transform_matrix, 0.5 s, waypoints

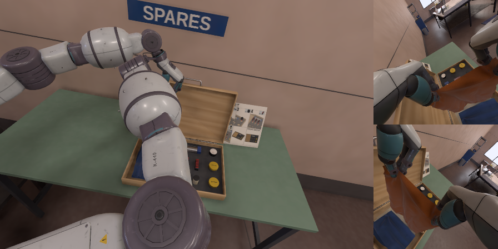R 745 -233 420, -9 11 -99, 64 -76 -14, 0, tips 21 51 154, 30 64 155, 8 60 154. L 914 -155 444, -5 8 -100, -50 86 9, 0, tips 18 -51 153, 31 -61 154, 4 -60 154. Base. Camera 296 -562 928, 67 31 -67, 52 -84 13
right matrix: 0.764 0.640 -0.085 0.745 0.646 -0.755 0.113 -0.233 0.008 -0.141 -0.990 0.420; gripper: 0.000; thumb: 0.021 0.051 0.154; index: 0.030 0.064 0.155; middle: 0.008 0.060 0.154
left matrix: -0.863 -0.502 -0.052 0.914 -0.505 0.860 0.077 -0.155 0.006 0.093 -0.996 0.444; gripper: 0.000; thumb: 0.018 -0.051 0.153; index: 0.031 -0.061 0.154; middle: 0.004 -0.060 0.154
base: 0.000 0.000 0.000

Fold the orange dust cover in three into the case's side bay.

right matrix: 0.765 0.639 -0.084 0.745 0.645 -0.756 0.114 -0.234 0.009 -0.141 -0.990 0.405; thumb: 0.027 0.092 0.134; index: 0.028 0.036 0.142; middle: 0.007 0.048 0.148
left matrix: -0.863 -0.502 -0.050 0.915 -0.505 0.860 0.076 -0.156 0.005 0.091 -0.996 0.428; thumb: 0.027 -0.090 0.134; index: 0.028 -0.035 0.141; middle: 0.007 -0.049 0.148
